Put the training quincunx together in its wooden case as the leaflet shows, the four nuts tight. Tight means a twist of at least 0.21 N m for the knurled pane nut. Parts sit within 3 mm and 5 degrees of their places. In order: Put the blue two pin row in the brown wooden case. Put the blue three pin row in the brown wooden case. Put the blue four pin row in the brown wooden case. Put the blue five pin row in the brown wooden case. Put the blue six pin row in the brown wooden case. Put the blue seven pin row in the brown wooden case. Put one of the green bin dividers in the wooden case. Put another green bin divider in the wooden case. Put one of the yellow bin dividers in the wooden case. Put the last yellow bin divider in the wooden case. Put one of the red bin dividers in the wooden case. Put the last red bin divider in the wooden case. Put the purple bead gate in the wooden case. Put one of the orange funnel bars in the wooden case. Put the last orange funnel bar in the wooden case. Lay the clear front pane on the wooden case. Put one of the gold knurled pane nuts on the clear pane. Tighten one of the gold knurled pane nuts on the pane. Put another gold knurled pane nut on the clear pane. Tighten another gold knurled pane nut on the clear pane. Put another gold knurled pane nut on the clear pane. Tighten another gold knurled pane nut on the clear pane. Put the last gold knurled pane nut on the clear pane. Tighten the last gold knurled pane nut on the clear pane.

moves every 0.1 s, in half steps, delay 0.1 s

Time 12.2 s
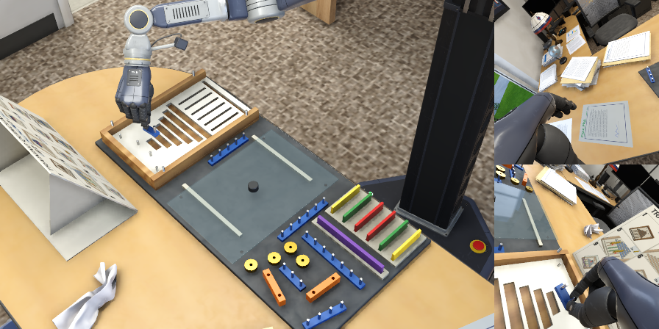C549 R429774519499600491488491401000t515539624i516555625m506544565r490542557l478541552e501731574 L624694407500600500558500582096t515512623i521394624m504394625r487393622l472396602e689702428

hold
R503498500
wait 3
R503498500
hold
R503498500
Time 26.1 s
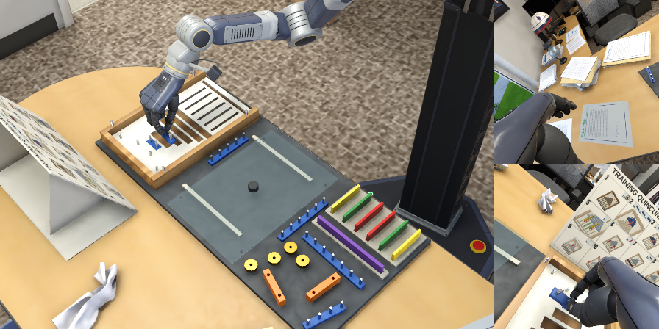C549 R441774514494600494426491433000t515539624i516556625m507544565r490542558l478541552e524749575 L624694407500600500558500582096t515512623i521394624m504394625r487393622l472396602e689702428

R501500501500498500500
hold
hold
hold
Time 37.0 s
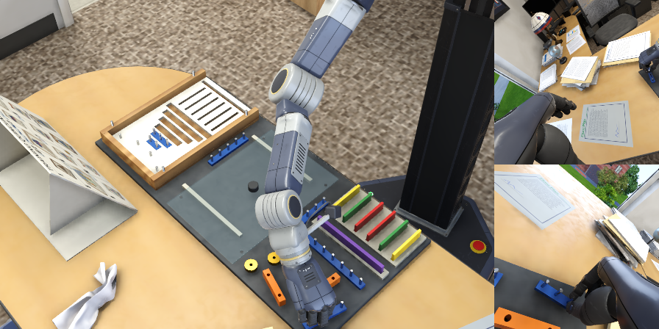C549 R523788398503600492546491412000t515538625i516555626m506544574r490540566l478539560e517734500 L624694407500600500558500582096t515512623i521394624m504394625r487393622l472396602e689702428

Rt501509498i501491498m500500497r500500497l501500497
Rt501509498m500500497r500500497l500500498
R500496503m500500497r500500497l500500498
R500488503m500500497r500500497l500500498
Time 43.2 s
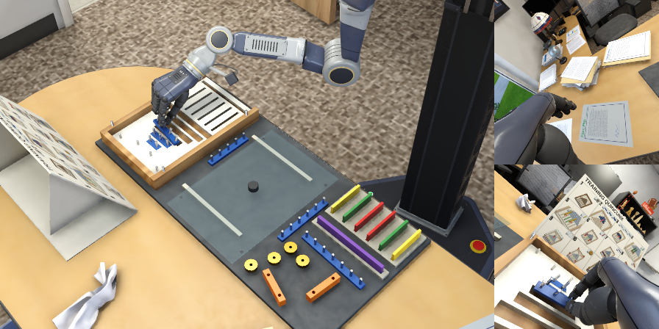C549 R438782528464591480430460441000t516538625i517554626m506544565r490542557l478541553e548762554 L624694407500600500558500582096t515512623i521394624m504394625r487393622l472396602e689702428

R504502504500494500500
R503500503503494497500
R501500499507492493500
R499498496510494488500
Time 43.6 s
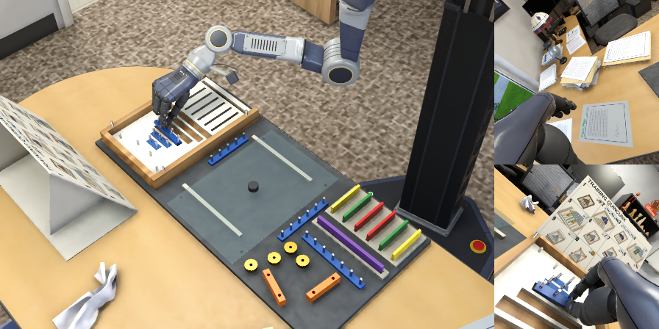C549 R439783528466592479432461438000t516538625i517554626m506544565r490542557l478541553e547762554 L624694407500600500558500582096t515512623i521394624m504394625r487393622l472396602e689702428

R496498496515496483500
R494498494517498481500
R494498494519500479500
R494500494520500481500
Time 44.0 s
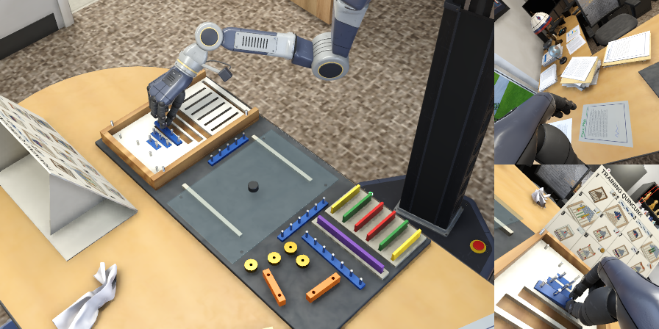C549 R438783527478597488430476433000t516538625i517554626m506544565r490542557l478541553e540760558 L624694407500600500558500582096t515512623i521394624m504394625r487393622l472396602e689703428

R496500496516500482500
R497502497509500483500
R497506497505500485500
R497508500497502489500
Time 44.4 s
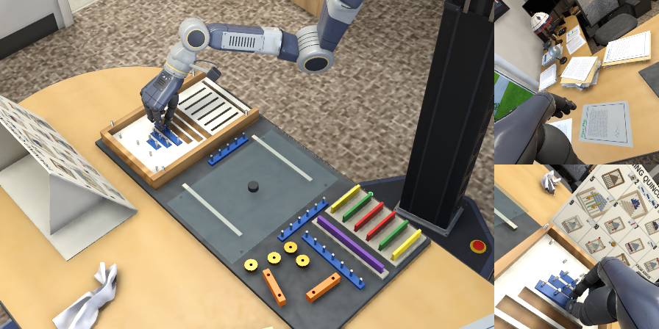C549 R438784526492600500428494431000t516538625i517554626m506544565r490542557l478541553e530757561 L624694407500600500558500582096t515512623i521394624m504394625r487393622l472396602e689703428

R499508501492502491500
R500508503492500494500
R500506503493500496500
hold
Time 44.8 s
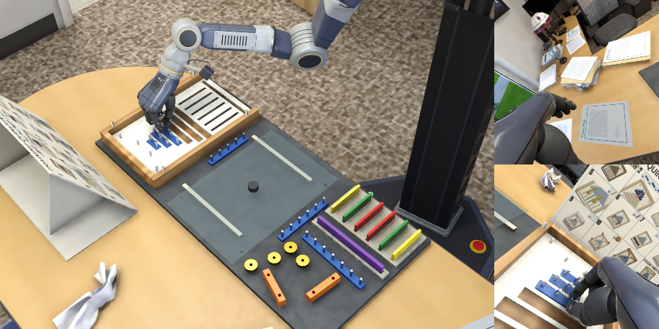C549 R437786526499600497427497432000t516538625i517554626m506544565r490542557l478541553e527755562 L624694407500600500558500582096t515512623i521394624m504394625r487393622l472396602e689703428

hold
Rt501507498i500493498
R501500501t500502499i500498499
R501498501t500499500i500501500
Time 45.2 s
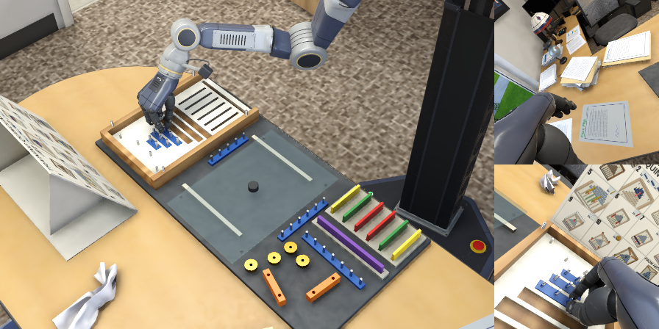C549 R437786527500600495427497432000t516538625i516554626m506544565r490542557l478541553e527755562 L624694407500600500558500582096t515512623i521394624m504394625r487393622l472396602e689703428

Rt500498500i500502500
R501496501t500497500i500503500
R501494501t500496500i500504500
R500488503i499504500m500499503r500499504l501498502
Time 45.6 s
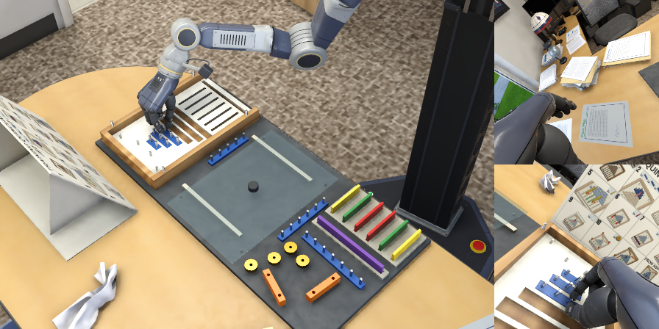C549 R437786526501600495427497432000t515535625i516557626m506544565r490542557l478541553e527755562 L624694407500600500558500582096t515512623i521394624m504394625r487393622l472396602e689703428

R500478503t500499499m500498504l500499504
R503462500500502500500i499502499m500499507
R509448497500504500500r500500502l500500503
R526448492499510501500m500501504r500500502
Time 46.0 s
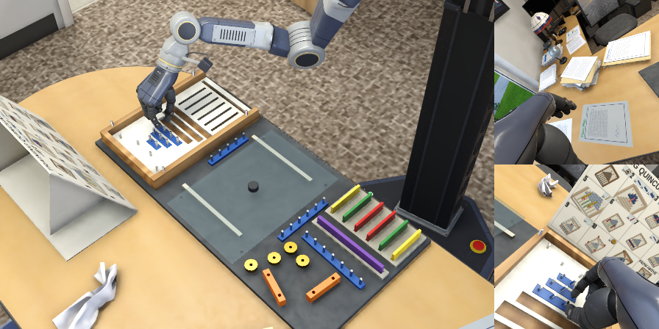C549 R437781527500600495427497432003t515533624i516560626m506543569r490541561l478540556e526755562 L624694407500600500558500582096t515512623i521394624m504394625r487393622l472396602e689702428

R546460484500518503500r500500502l500500502
R571478476501526501500m500501502r500500502
R593490467501530501500r500500502l501500501
R603496463500534503500m500500501r500500502
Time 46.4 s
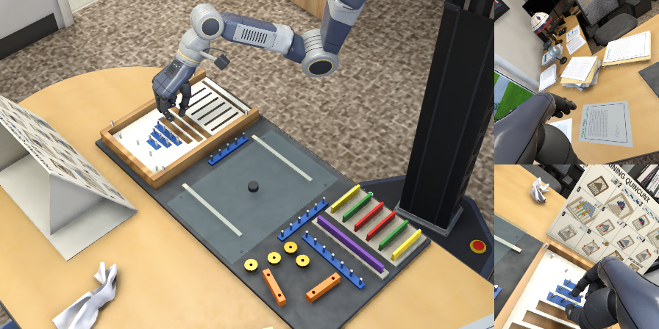C549 R450772522498600495416496445004t515533624i515561625m506544574r490541564l478540558e534758559 L624694407500600500558500582096t515512623i521394624m504394625r487393622l472396602e689702428

R603500463500538503500
R590504467500540503500r500499501l500499501
R574508474501538504500r500499501
R554518482501534501500
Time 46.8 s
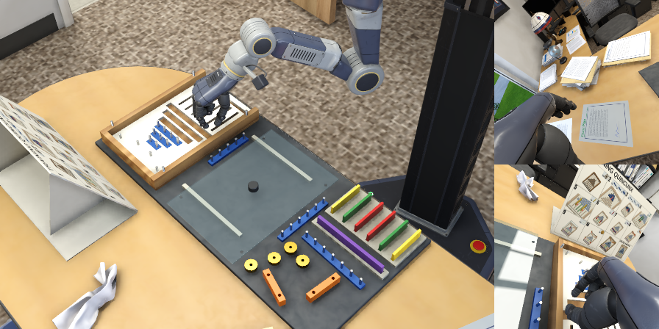C549 R471772514493600496404493472004t515533624i515561625m506544574r490541566l479539559e559763547 L625694407500600500558500582096t515512623i521394624m504394625r487393622l472396602e689702428

R536524488501530501500
R517522495501524501500
R507518499501518501500
R501512501
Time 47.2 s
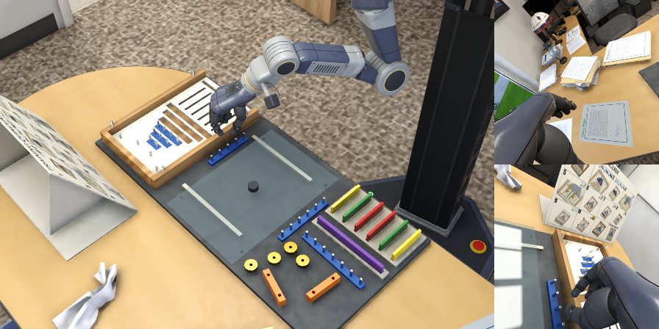C549 R477777512491600499401491493004t515533624i515561625m506544574r490540566l478539560e572761543 L624694407500600500558500582096t515512623i521394624m504394625r487393622l472396602e689702428

R500506503500504500500
R500502503
hold
hold
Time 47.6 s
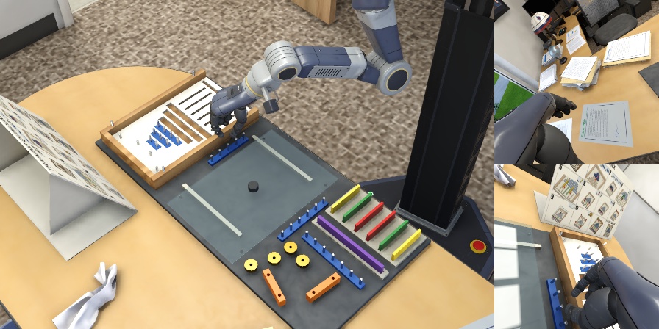C549 R477778512491600499400491496004t515533624i515561625m506544574r490540566l478539560e573761543 L624694407500600500558500582096t515512623i521394624m504394625r487393622l472396602e689702428

hold
hold
hold
R498502504
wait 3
R501506501
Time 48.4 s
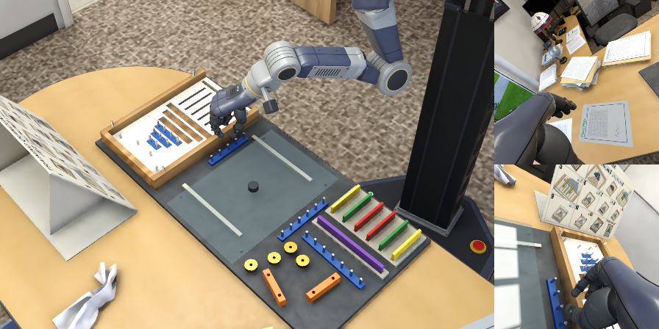C549 R477778512491600499400491496004t515533624i515561625m506544574r490540566l478539560e574761543 L624694407500600500558500582096t515512623i521394624m504394625r487393622l472396602e689702428

R501516501
R499524501500498500500
R499530501e514494489
R501530501e516494488
